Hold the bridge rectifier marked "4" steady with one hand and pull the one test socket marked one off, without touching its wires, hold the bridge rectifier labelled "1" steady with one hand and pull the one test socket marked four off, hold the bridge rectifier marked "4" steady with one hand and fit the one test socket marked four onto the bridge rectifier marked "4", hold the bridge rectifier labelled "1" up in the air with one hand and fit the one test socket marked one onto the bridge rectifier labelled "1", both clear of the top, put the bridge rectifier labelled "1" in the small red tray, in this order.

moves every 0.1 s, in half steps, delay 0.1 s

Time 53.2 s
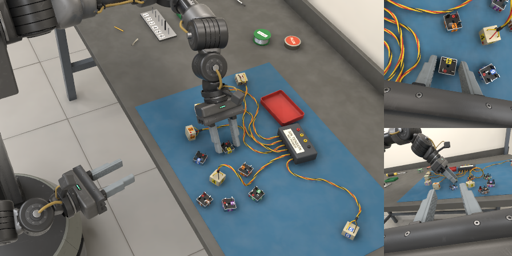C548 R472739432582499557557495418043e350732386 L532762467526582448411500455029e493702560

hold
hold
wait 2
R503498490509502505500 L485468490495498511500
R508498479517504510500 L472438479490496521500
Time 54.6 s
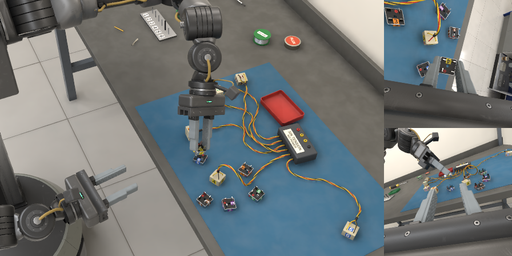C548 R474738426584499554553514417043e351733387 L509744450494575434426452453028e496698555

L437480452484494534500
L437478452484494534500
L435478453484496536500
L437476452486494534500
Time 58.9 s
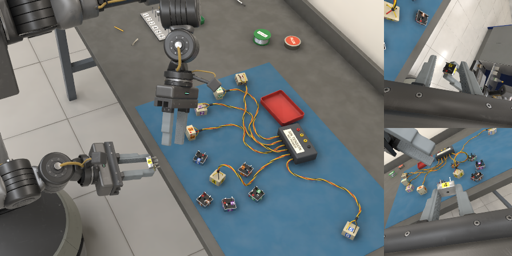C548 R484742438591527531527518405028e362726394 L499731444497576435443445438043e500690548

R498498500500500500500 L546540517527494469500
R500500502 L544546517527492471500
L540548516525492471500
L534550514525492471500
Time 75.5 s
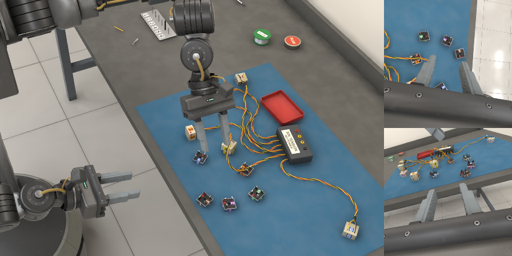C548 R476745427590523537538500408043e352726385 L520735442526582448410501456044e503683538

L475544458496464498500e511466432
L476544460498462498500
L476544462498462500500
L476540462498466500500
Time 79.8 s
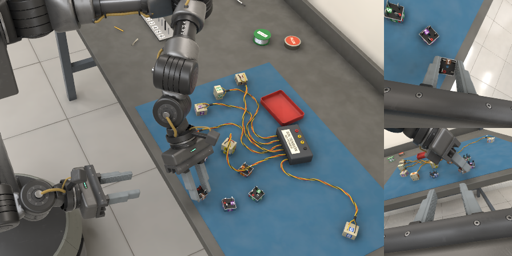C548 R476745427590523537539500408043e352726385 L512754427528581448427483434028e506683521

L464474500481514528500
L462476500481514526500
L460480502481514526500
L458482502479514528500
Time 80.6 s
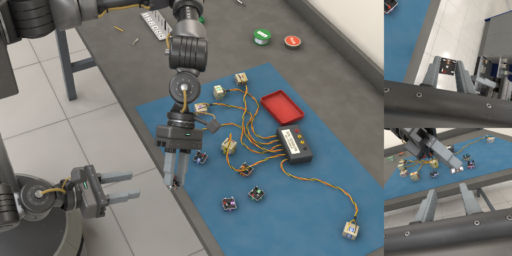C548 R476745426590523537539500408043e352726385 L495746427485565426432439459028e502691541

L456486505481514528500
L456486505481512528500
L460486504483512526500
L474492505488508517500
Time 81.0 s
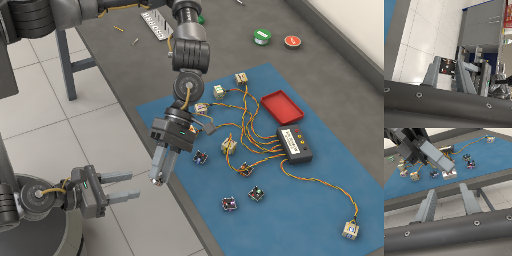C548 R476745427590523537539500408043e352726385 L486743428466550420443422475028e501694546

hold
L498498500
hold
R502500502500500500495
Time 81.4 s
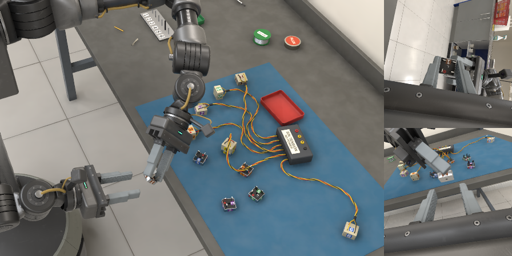C548 R476745426590523537539500408043e352726385 L485742429464547420445419477028e500694546

R523496510 L500500500
R542494518
R542498520
R530502515
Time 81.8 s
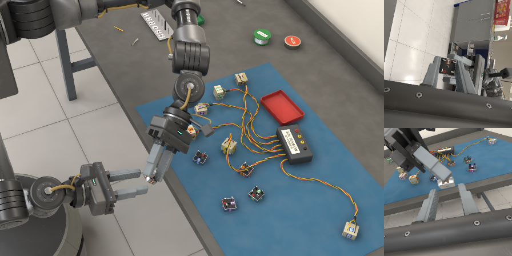C548 R483745429590523538539500408038e359725390 L486743429464547420445420477028e500694546

hold
R502500500
hold
R500500500500500500462
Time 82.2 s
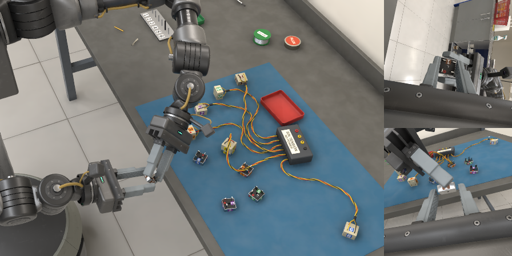C548 R484745430590523537539500408038e360725391 L485743429464547420445420477028e500694546

hold
hold
hold
hold
hold
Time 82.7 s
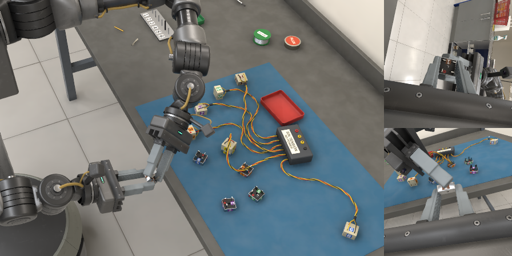C548 R484745430590523537539500408028e360725391 L485743429464547420445420477028e500694546

L500500500500500500515
hold
hold
hold
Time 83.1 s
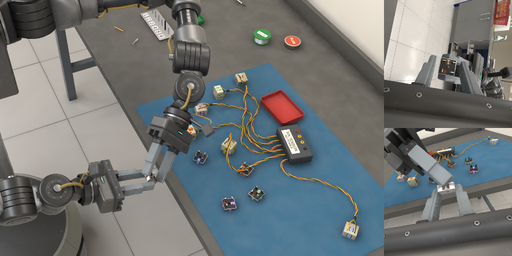C548 R484745430590523537539500408028e360725391 L485743429464547420445420477043e500694546

L507494523502500496500
L521484564503502492500
L534482595506502485500
L545492604510502481500e460530573
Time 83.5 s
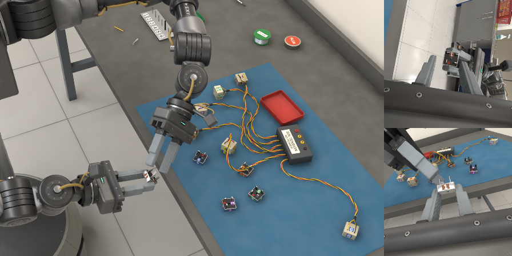C548 R484745430590523538539500408028e360725391 L489740440467551421440424476043e496696556

L551502603512502477500
L557506601511504475500
L557510602513504474500
L557510601513504474500
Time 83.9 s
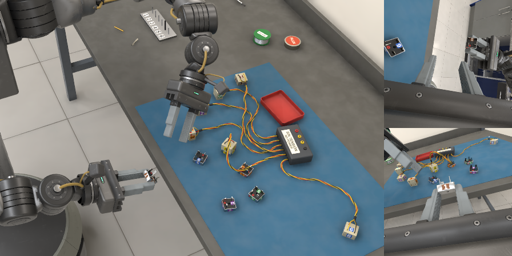C548 R484745430590523537539500408028e360725391 L501741462475563426428437471043e488701569

L557508601513504474500
L559508602513502474500e473500533
L559510602513502474500
L559510602513504474500e475478531
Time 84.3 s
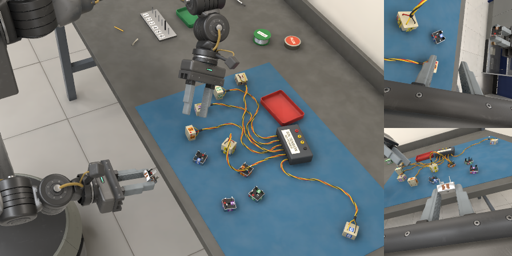C548 R484745430590523537539500408028e360725391 L513743483486572432417454468043e481701576

L559508602513504474500e471460531
L561508602513502474500e471454529
R501494494494504499500 L561506602513502474500e474466523
R506490483485508496500 L559506600513502474500
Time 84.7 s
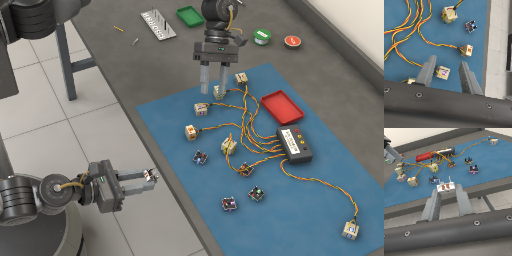C548 R485745430590524536538498407028e360724391 L525745504499579439410472466043e476693582

R511486475479512492500 L561508600513502474500
R513484472477514490500 L561508602511502475500
R513482474477516490500 L561506602511502475500
R513482472477516490500 L561506604513502472500e483484514
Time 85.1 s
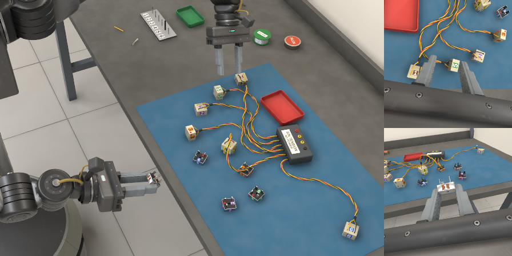C548 R487741424594523524528481406028e361722391 L538746526512583446406492467043e471688586

R510486479481512494500 L547504579512502479500e491490507
L524502540
L507500509
hold
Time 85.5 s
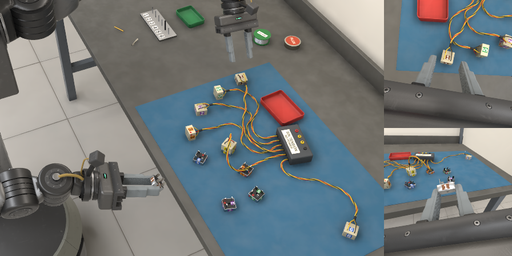C548 R489740422596522517522473406028e361721391 L544747536519584450405502468043e470687587

hold
L501526490498504498500
L504552479494506499500
L506558477494506501500
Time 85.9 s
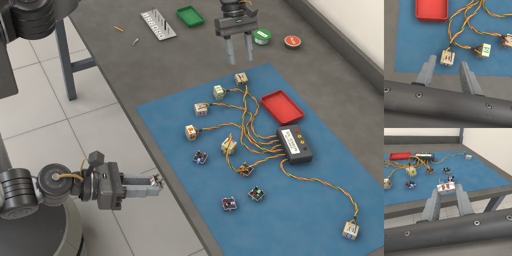C548 R489740422596522517522473406028e361721391 L544752534519583448405502470043e471689586

L506550481496506500500
L502536484
L501524488
L499514494
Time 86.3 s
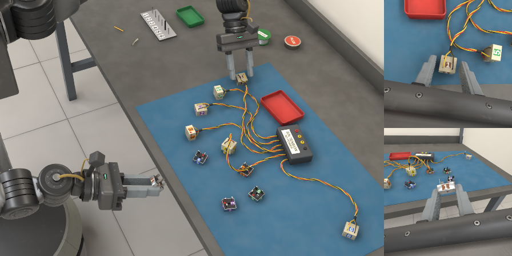C548 R489740422596522517522473406028e361721391 L545760531517582446404501472043e473692584

hold
L500500500
hold
L500498500500500500460
L500498500500500500460
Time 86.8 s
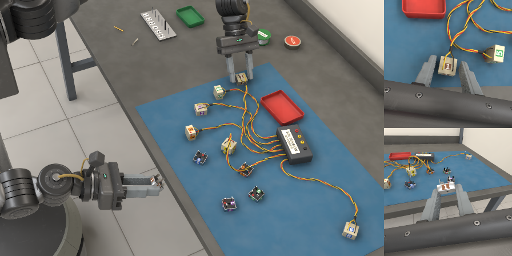C548 R489740422596522517522473406028e361721391 L545761531517582446404501472043e473693584

L500500500500500500460
L500500500500500500463
hold
hold
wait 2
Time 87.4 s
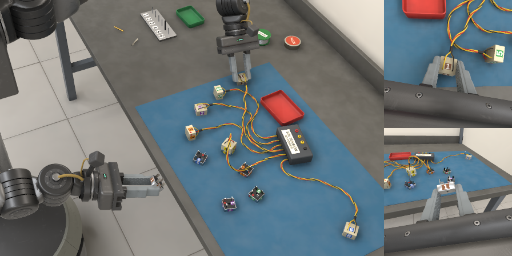C548 R489740422596522517522473406028e361721391 L545761531517582446404501472028e474693584

R536506516494498499500 L497456494501492506500e502492502
R566510531492498497500 L495412488501482512500e502480498
R551508529494500499500 L494394483502476516500e504458498
R517504512 L491394475502474516500e505434489
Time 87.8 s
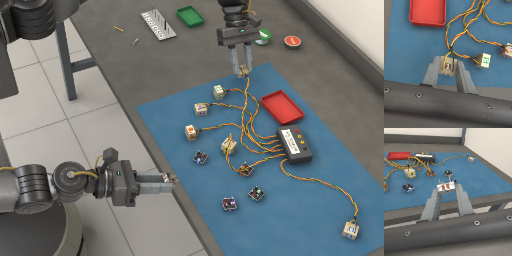C548 R498741426596522517523469408028e369720400 L545747529517584448408495462028e474688584

L484396462502472518500e504422485
L477400450502472518500e502422484
L472410445502472518500e500420480
L471418439502474518500e501422474
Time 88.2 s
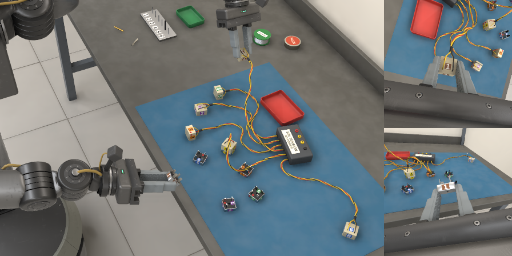C548 R498741426596522516523469408028e370720400 L541726519516587453419485443028e474671580

L468426431500474516500e505432469
L463430421500472518500e506436465
L461440416500472518500e514446458
L463450413502472518500e513448454
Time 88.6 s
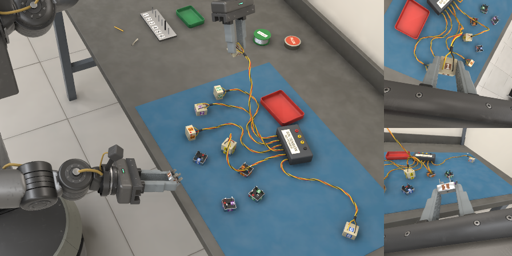C548 R498741426596522516523469408028e370720400 L534712504514589457434476428028e476658573

L464458409500472518500e519454448
L465466403500472518500
L467474401500472518500
L469482399502472518500
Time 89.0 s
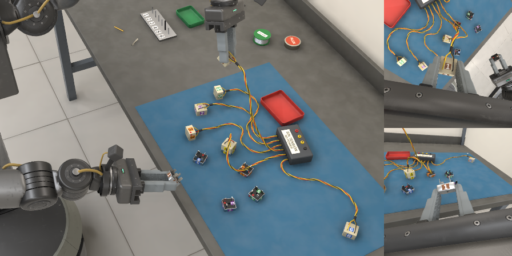C548 R498741426596522516523469408028e370720400 L527705484511591461454470417028e481649560

L473492396502472516500
L477502394500474516500
L479510394498474516500
L479518396500472518500
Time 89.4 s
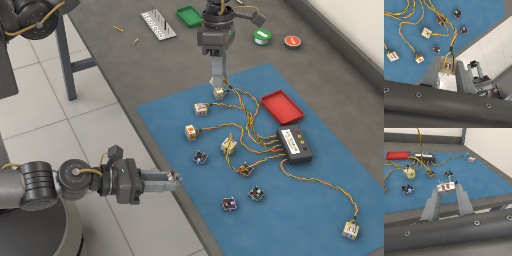C548 R498742426596522516523469408028e370720400 L521705462507593464475467409028e487643542

L473528400500472518500
R500498500 L466538405500472518500
L457548418500472516500
L451554433500472516500
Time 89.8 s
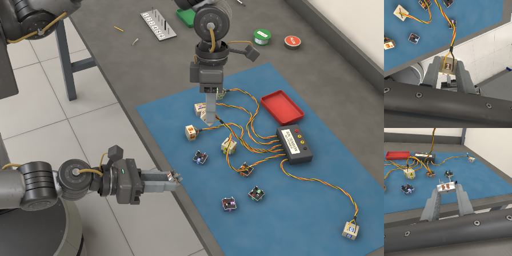C548 R498741426596522516523469408028e370720400 L515713442502594467499467406028e490641525

L455548453500478514500
L465538470499484510500
L468532479499486508500
L468530483499488506500
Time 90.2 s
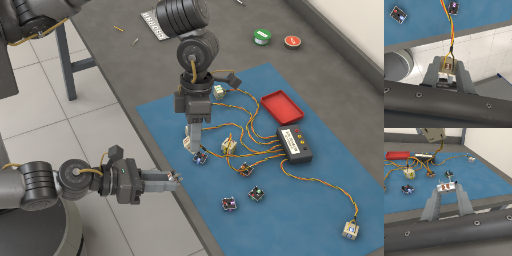C548 R498741426596522516523469408028e370720400 L506723434499594467515467407028e493644518

L468532483501488506500
L468530483501490508500
L479518488
L492504497498498502500
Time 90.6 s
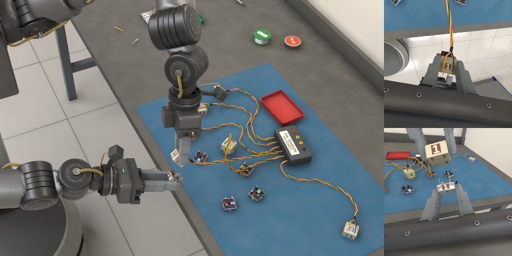C548 R498741426596522516523469408028e370720400 L501729431497594467523469408028e494646514

hold
L498498500
hold
L504506498
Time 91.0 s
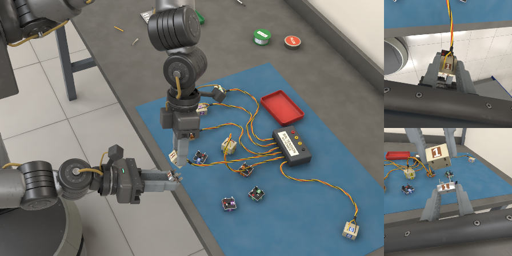C548 R498741426596522516523469408028e370720400 L500729431497594467523468408028e494646514

L512516497500502502500
L518526496499502506500
R500500500 L522532496499502506500
L518528496498502504500
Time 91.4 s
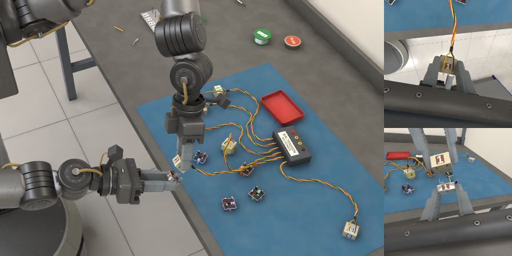C548 R498741426596522516523469408028e370720400 L504734430493594466523469408028e496649513

L506518495
L493508495
L490504497
L492504497
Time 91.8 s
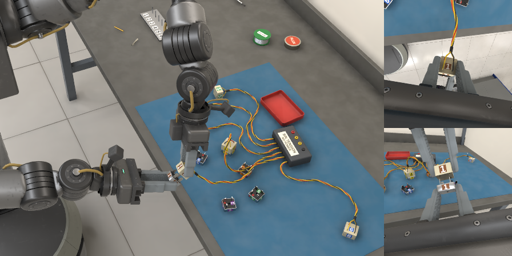C548 R498741426596522516523469408028e370720400 L504736429493594466523468408028e497651512

L494504497
L494506497500500502500
L489506495
L487506495
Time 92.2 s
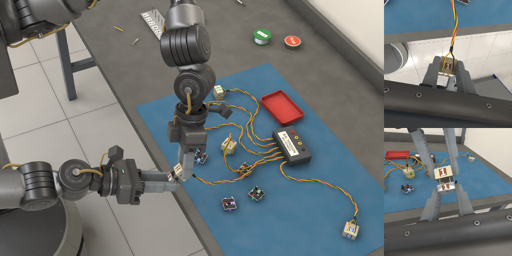C548 R498742426596522516523468408028e370720400 L503738429492594466523469408028e497651511

hold
L494502497498502502500
hold
hold
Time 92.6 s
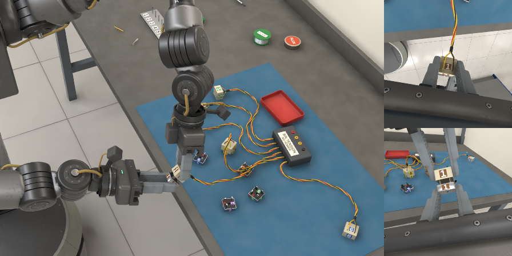C548 R497742426596522516522468408028e369720400 L502738428492594466523468408028e497651511

L487508495500502502500
L479514490498502504500
L475518489499504506500
L470518487499504508500
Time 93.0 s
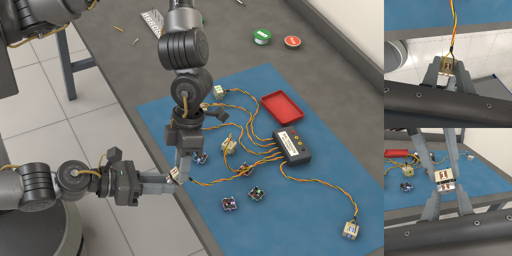C548 R497743425596523515522468408028e369720399 L501739427491594466524468408028e497652510

L468520487497506512500
L468520487496508517500
L473516491496508515500
hold
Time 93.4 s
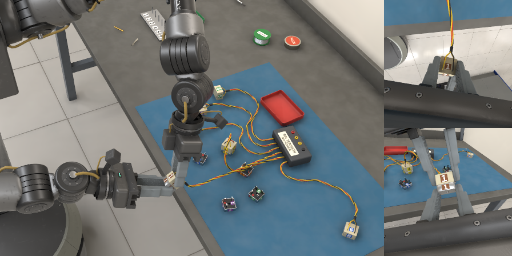C548 R496744424596525515523468408028e368720398 L499741426486592465524468408028e498654509

L477508494500502498500
L477508494503498488500
L477508494503498490500
hold
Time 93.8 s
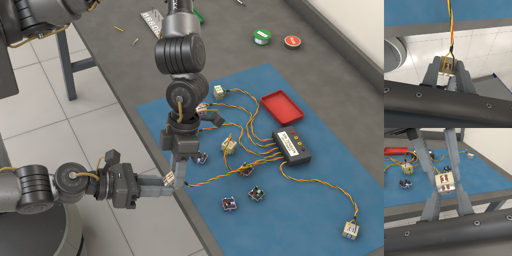C548 R496744424596523516523468408028e368720398 L499741426494594466524468408028e497651508

L479512494499506510500
R518482516502498496500 L481514496498508514500
L479512496496506515500
R516480516 L479508496497504510500
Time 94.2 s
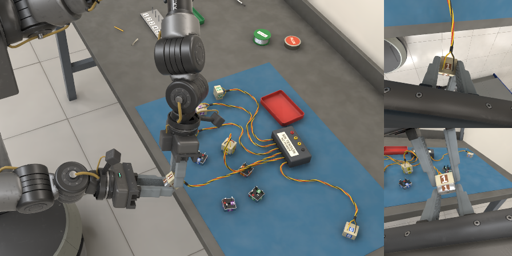C548 R496744424596525515523468408028e368720398 L499741426490593465524468408029e498652509

L488502499500504504500
L500494504502502500500
L509488509502500498500
L515486510502500498500
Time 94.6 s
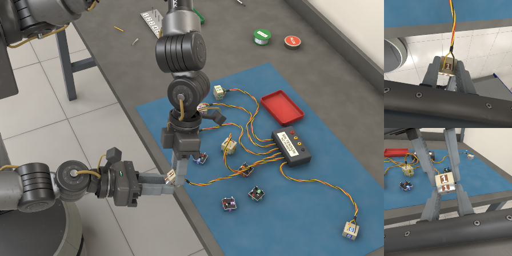C548 R497742425596523516522469408028e369720400 L500739427492594466523469408028e497651509

L511490507500500498500
L506496503
hold
hold
R496500498500498500520
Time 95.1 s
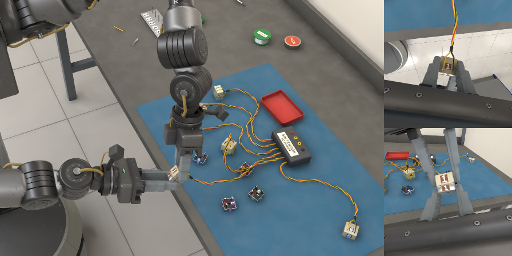C548 R498741426596522516522469408028e370720401 L501738428492594466523468408028e497651510

hold
hold
hold
hold
